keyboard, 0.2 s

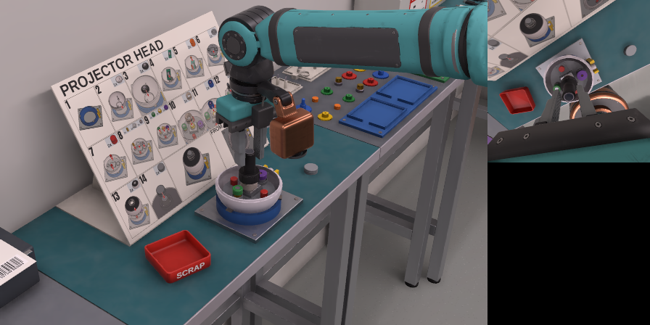R 14 681 1069, 0 100 0, 81 0 59, 31. Camera 803, 0 55 84, 100 -1 0

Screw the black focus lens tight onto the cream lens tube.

-
